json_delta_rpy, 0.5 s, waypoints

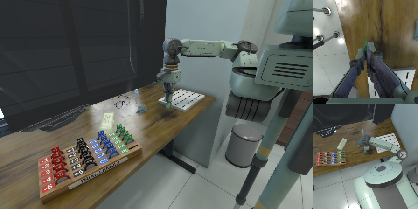R 555 -84 150, 0 -1 -100, 98 -22 0, 3. Base. Camera 237 523 451, 49 -75 -44, -83 -55 2

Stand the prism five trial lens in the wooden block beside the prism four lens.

{"arm": {"position": {"x": 2.3, "y": 197.0, "z": -1.1}, "rotation": {"roll": 0.5, "pitch": -0.3, "yaw": -6.3}, "grip": 0.00}}
